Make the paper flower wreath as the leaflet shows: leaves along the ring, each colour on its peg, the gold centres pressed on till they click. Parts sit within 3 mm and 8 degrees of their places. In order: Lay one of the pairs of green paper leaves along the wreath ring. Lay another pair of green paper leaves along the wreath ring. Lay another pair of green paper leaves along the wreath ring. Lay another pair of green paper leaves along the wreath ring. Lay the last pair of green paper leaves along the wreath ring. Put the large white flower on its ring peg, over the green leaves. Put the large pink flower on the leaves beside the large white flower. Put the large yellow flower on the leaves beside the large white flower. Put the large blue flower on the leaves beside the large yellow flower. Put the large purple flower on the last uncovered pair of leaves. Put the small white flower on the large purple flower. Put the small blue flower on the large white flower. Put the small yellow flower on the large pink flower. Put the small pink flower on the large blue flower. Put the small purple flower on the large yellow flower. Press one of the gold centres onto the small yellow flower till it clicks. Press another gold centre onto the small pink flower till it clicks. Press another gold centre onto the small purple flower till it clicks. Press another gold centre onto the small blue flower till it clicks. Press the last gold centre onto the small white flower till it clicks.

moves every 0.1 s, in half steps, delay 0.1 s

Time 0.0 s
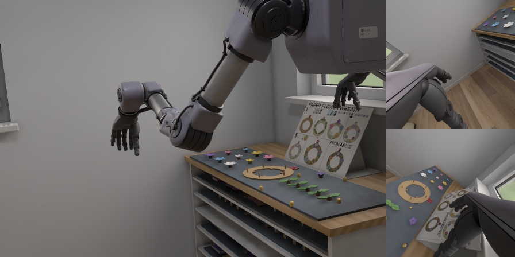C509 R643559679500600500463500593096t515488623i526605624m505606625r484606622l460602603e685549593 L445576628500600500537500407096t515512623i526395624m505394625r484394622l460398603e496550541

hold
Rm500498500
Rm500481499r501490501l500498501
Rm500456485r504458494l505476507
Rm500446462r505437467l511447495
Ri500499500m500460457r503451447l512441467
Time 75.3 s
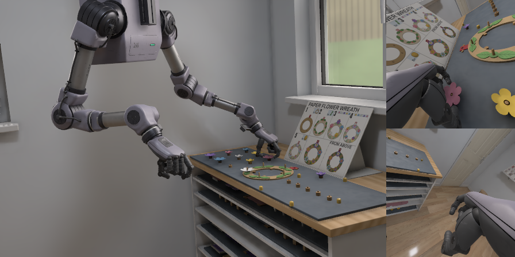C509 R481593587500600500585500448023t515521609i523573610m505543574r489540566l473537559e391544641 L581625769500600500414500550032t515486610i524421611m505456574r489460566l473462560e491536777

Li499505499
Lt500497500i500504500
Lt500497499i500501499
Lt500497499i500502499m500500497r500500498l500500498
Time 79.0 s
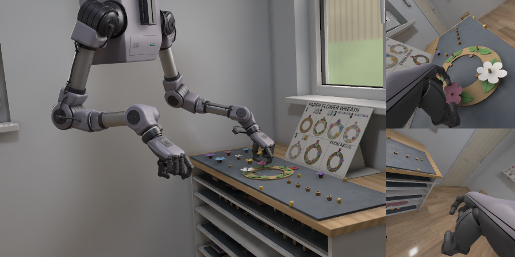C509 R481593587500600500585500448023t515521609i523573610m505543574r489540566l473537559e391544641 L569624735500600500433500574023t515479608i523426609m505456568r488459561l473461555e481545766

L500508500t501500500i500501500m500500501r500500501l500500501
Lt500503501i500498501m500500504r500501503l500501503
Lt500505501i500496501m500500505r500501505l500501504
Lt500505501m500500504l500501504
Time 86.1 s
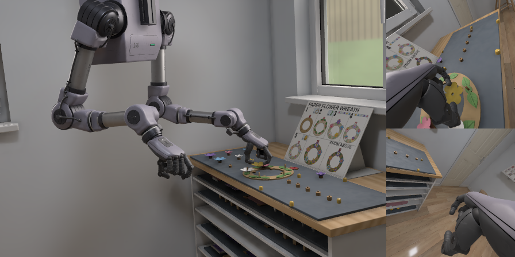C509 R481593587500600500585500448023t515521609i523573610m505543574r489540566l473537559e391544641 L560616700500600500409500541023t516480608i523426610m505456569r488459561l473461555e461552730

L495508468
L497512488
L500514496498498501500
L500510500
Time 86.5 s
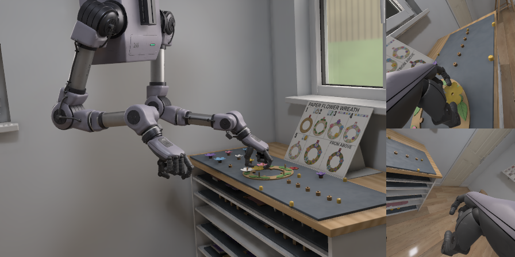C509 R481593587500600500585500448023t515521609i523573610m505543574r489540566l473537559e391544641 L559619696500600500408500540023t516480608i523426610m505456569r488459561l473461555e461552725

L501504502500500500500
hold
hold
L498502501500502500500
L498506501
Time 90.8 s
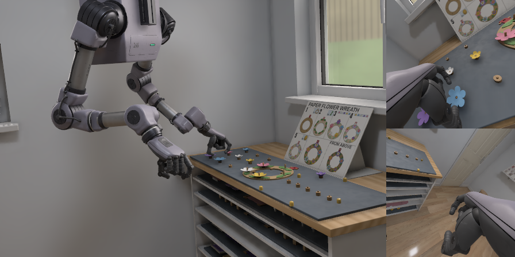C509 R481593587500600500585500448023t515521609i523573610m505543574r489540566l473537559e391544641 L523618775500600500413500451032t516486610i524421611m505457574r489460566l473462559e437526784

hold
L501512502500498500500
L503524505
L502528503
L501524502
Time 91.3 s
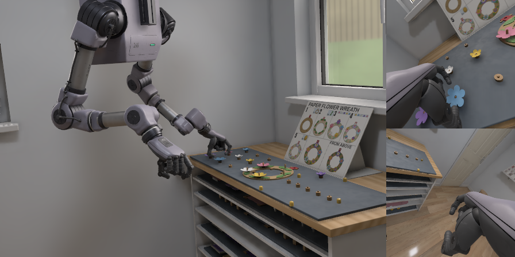C509 R481593587500600500585500448023t515521609i523573610m505543574r489540566l473537559e391544641 L524622776500600500413500451032t516486610i524421611m505457574r489460566l473462559e438528782

L498518501
L500510500
hold
hold
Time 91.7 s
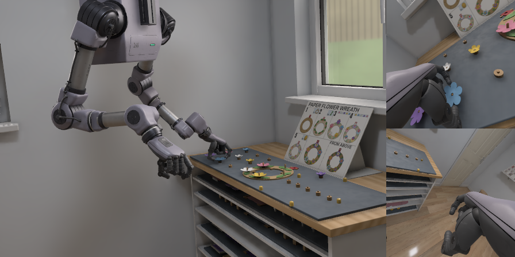C509 R481593587500600500585500448023t515521609i523573610m505543574r489540566l473537559e391544641 L524625776500600500413500451032t516486610i524421611m505457574r489460566l473462559e438529781

Lt500498498i500502498
Lt500495498i500505498
Li500505499
Lt500496500i500505500
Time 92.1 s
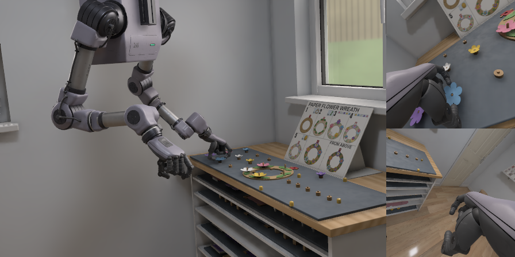C509 R481593587500600500585500448023t515521609i523573610m505543574r489540566l473537559e391544641 L524625776500600500413500451026t516482609i523425610m505457574r489460566l473462559e438529781

Lt500498500i500501500
Lt500496499i500502499m500500499r500500499l500500499
Lm500500497r500500497l500500498
Ll500500497
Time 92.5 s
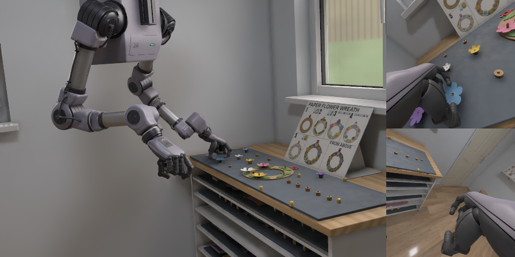C509 R481593587500600500585500448023t515521609i523573610m505543574r489540566l473537559e391544641 L524625776500600500413500451023t515480608i523427609m505456573r489460565l473462558e438529781

Li500502500m500500497r500500497
Lm500500497r500499498l500499498
Lr500499498
hold
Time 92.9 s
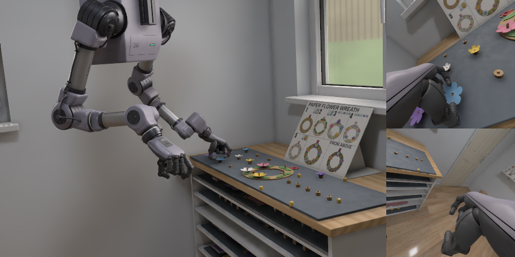C509 R481593587500600500585500448023t515521609i523573610m505543574r489540566l473537559e391544641 L524625776500600500413500451023t515480608i523427609m505456569r489459561l473462555e438529781

L500496500
L500488500
L500480500
L501474497
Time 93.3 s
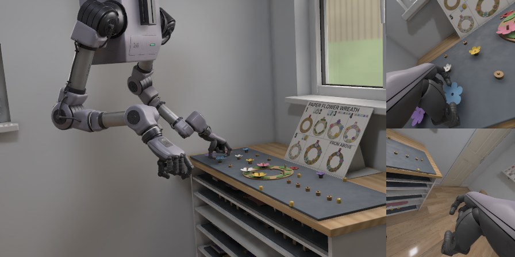C509 R481593587500600500585500448023t515521609i523573610m505543574r489540566l473537559e391544641 L524622776500600500413500451023t515480608i523427610m505456569r488459561l473461555e438528782

L512468481501504502500
L529464462500510500500
L547474441500516500500
L555490427500520500500
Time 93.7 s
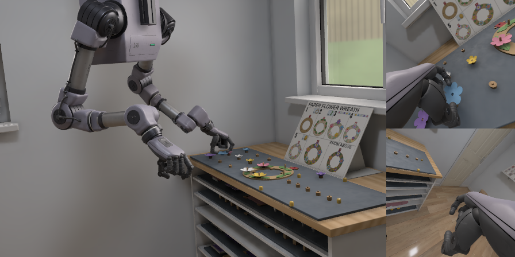C509 R481593587500600500585500448023t515521609i523573610m505543574r489540566l473537559e391544641 L529616769500600500410500457023t515480608i523427610m505456569r488459561l473461555e439529781

L561500417500522500500
L566500414500522500500
L566500414500522500500
L566500414500524500500
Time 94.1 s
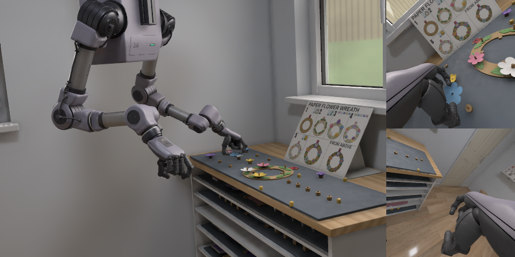C509 R481593587500600500585500448023t515521609i523573610m505543574r489540566l473537559e391544641 L543616751500600500404500472023t515480608i523427610m505456569r488459561l473461555e445542765

L564500415500522500500
L566498414500522500500
L567498411500524500500
L566500414500524500500
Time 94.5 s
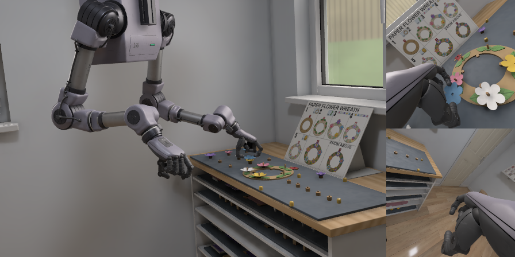C509 R481593587500600500585500448023t515521609i523573610m505543574r489540566l473537559e391544641 L557616732500600501401500489023t515480608i523427610m505456569r488459561l473461555e456550749

L566500414500522500500
L568498413498522501500
L566500414497524499500
L566500414499524498500
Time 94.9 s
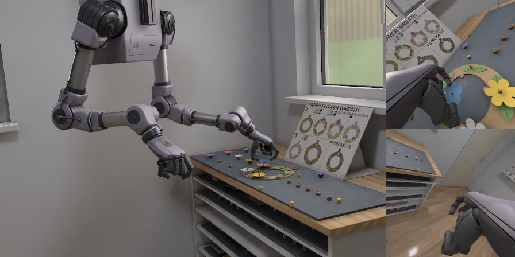C509 R481593587500600500585500448023t515521609i523573610m505543574r489540566l473537559e391544641 L572616713500600500400500507023t515480608i523427610m505456569r488459561l473461555e471553734

L557502423500520500500
L550504434500516500500
L534506455500512500500
L520506475499508498500
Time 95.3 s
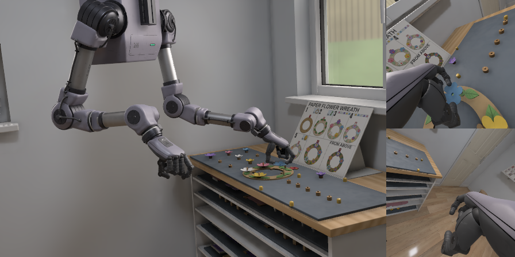C509 R481593587500600500585500448023t515521609i523573610m505543574r489540566l473537559e391544641 L583617699500600501402499519023t515480608i523427610m505456569r488459561l473461555e483552723

L507512489
L501514497
L498510501
hold
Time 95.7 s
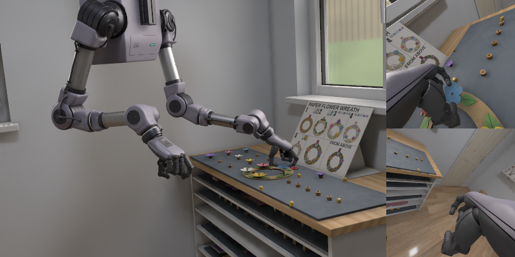C509 R481593587500600500585500448023t515521609i523573610m505543574r489540566l473537559e391544641 L584619697500600500402500521023t515480608i523427610m505456569r488459561l473461555e484551722

hold
hold
L500504500
L500506500
L500508500
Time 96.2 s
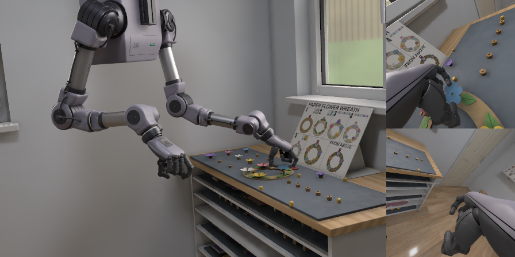C509 R481593587500600500585500448023t515521609i523573610m505543574r489540566l473537559e391544641 L584620697500600500402500521023t515480608i523427610m505456569r488459561l473461555e484551722

L500510500
L500514500
L500516500
L500516500
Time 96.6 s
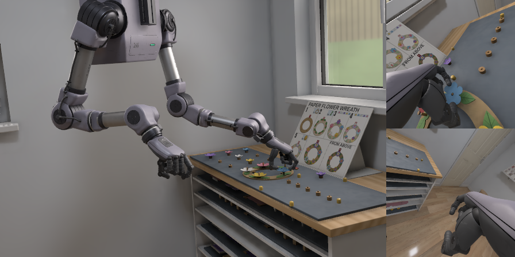C509 R481593587500600500585500448023t515521609i523573610m505543574r489540566l473537559e391544641 L584623698500600500402500521023t515480608i523427610m505456569r488459561l473461555e485551722

L500514500501498502500
L500508500t500499500i500501499m500500501r500500501l500500501
L500504500500500500500t500503501i500498500m500500504r500501503l500501503
Lt500505501i500496501m500500505r500501505l500501504
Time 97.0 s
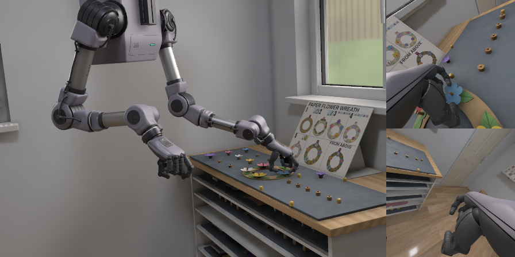C509 R481593587500600500585500448023t515521609i523573610m505543574r489540566l473537559e391544641 L584625697500600500402500520023t515480608i523426609m505457570r489459562l473462557e486551722

Lt500505501i500495501m500500504
hold
Li500499500
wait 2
L500478500
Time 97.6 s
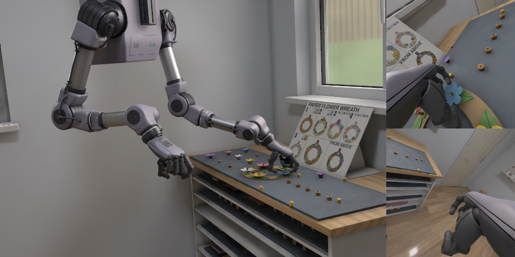C509 R481593587500600500585500448023t515521609i523573610m505543574r489540566l473537559e391544641 L584625698500600500402500520030t515485609i524422610m505457574r489460566l473462559e486551722

L497458502t500501501i500499501
L488456516500492500500
L477468532500484500500
L464484550500474500500
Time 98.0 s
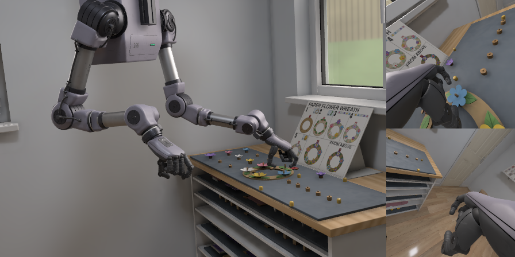C509 R481593587500600500585500448023t515521609i523573610m505543574r489540566l473537559e391544641 L582617700500600500401500516032t515486610i524421611m505457574r489460566l473462559e480552724

L456496564500468500500
L451500575500464500500
L450500577500462500500
L449502576501462502500
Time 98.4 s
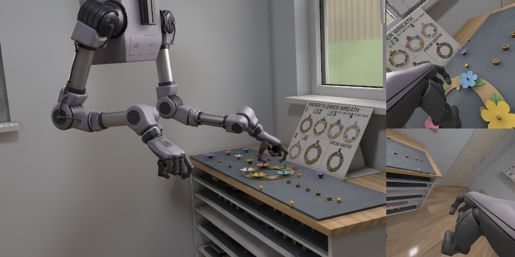C509 R481593587500600501585500448023t515521609i523573610m505543574r489540566l473537559e391544641 L572616714500600500400500492032t515486610i524421611m505457574r489460566l473462559e469553733

L447502577501462502500
L447500577500462500500
L447500577500462500500
L449502576501464502500
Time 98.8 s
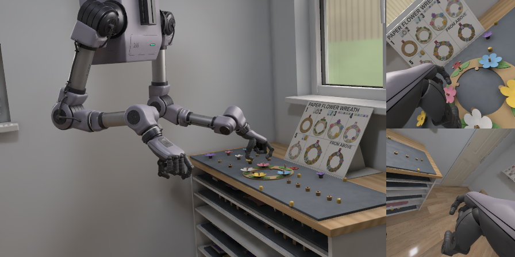C509 R481593587500600501585500448023t515521609i523573610m505543574r489540566l473537559e391544641 L561616730500600500407500464032t515486610i524421611m505457574r489460566l473462559e459551743

L449502576501464502500
L448500578502462499500
L448500578502462499500
L447500577501462502500
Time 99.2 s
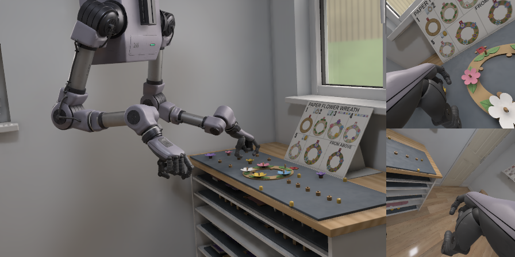C509 R481593587500600501585500448023t515521609i523573610m505543574r489540566l473537559e391544641 L549616747500600500420500440032t515486610i524421611m505457574r489460566l473462559e452548754

L449500576501462502500
L447500577500462500500
L449502576500462500500
L448502578501462502500
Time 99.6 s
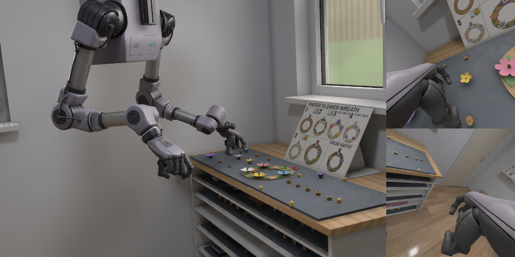C509 R481593587500600501585500448023t515521609i523573610m505543574r489540566l473537559e391544641 L538616764500600499440500420032t515486610i524421611m505457574r489460566l473462559e447542766

L449500576501462502500
L449500576501462502500
L449500576500462500500
L448500578500462500500
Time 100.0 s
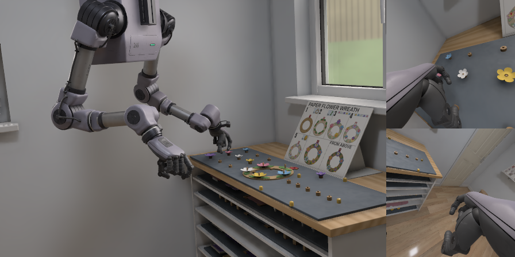C509 R481593587500600501585500448023t515521609i523573610m505543574r489540566l473537559e391544641 L527616780500600499465499406032t515486610i524421611m505457574r489460566l473462559e445534778

L449500576501464502500
L456504567501468502500
L459510558501470502500
L473512541501480502500
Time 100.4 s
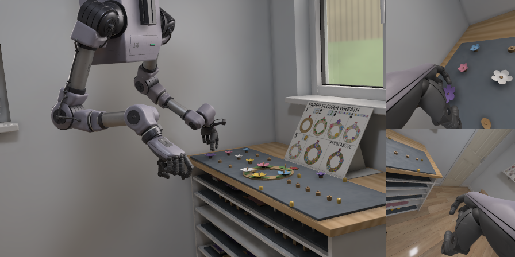C509 R481593587500600501585500448023t515521609i523573610m505543574r489540566l473537559e391544641 L516617796500600499491499400032t515486610i524421611m505457574r489460566l473462559e445526788

L485510522500488500500
L493506508
hold
L500500500
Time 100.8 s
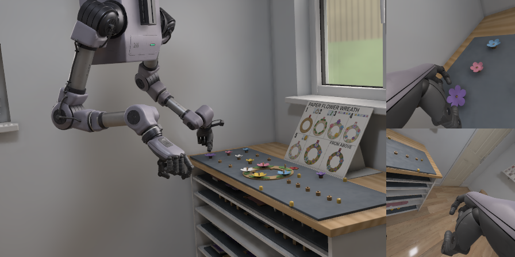C509 R481593587500600500585500448023t515521609i523573610m505543574r489540566l473537559e391544641 L513619800500600499499499400032t515486610i524421611m505457574r489460566l473462559e446525789

hold
L500502500
L499512503
L500522504
L500526504
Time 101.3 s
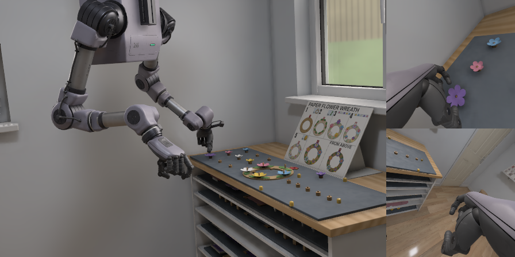C509 R481593587500600500585500448023t515521609i523573610m505543574r489540566l473537559e391544641 L513621801500600499499499400032t515486610i524421611m505457574r489460566l473462559e446527788

L501524502
L500518500
L500512500
L500504500
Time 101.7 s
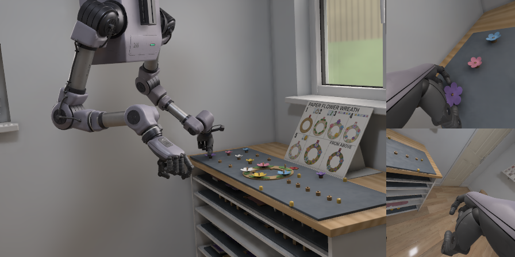C509 R481593587500600500585500448023t515521609i523573610m505543574r489540566l473537559e391544641 L513625801500600499499499400032t515486610i524421611m505457574r489460566l473462559e446529785

hold
Lt501498498i500502498
Lt500495498i499505498
Li499505499
Lt500496500i500505500
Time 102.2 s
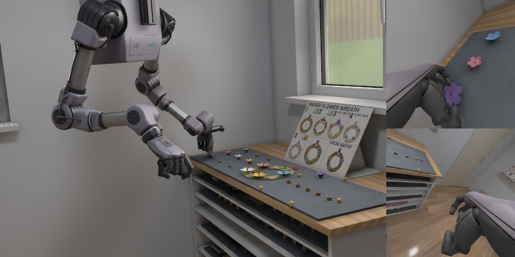C509 R481593587500600500585500448023t515521609i523573610m505543574r489540566l473537559e391544641 L513625801500600499499499400027t515483608i524424610m505457574r489460566l473462559e446530785

Li500501500
Lt501497499i500501499m500500498r500500498l500500498
Li500501499m500500497r500500497
Lt500497499i500502499m500500497r500500497l500500497
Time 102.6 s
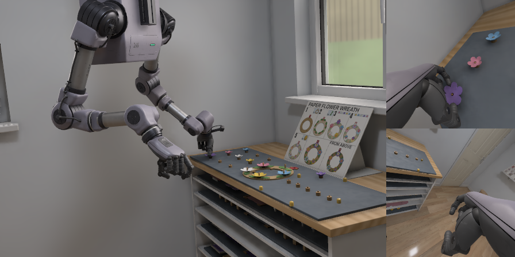C509 R481593587500600500585500448023t515521609i523573610m505543574r489540566l473537559e391544641 L513625801500600499499499400024t515481608i523426609m505457573r489460565l473462558e446529785

Lm500500497r500500497
Li500502500m500500497r500499498l500499498
hold
hold
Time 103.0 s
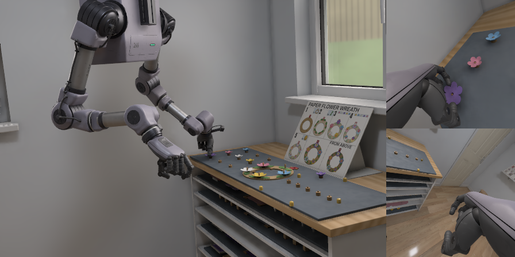C509 R481593587500600500585500448023t515521609i523573610m505543574r489540566l473537559e391544641 L513625801500600499499499400023t515480608i523426609m505456569r489459561l473462556e446529785

L500496500
L500488500
L500480500
L503474498
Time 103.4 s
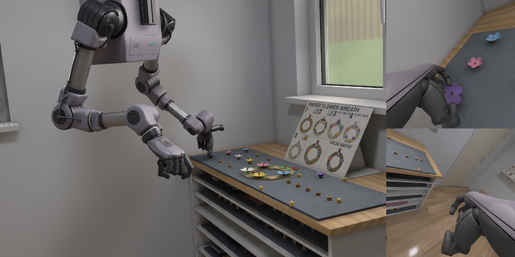C509 R481593587500600500585500448023t515521609i523573610m505543574r489540566l473537559e391544641 L513623801500600500499500400023t515480608i523427609m505457568r488459561l473461555e446528787

L514468485501504502500
L531464466500506500500
L550476446500510500500
L562492435500512500500
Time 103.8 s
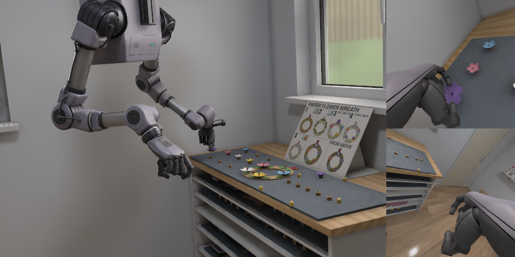C509 R481593587500600500585500448023t515521609i523573610m505543574r489540566l473537559e391544641 L518616796500600500496500400023t515480608i523427609m505457568r488459561l473461555e448529786

L570500425500514500500
L572500421500514500500
L576500419500514500500
L574500420500514500500
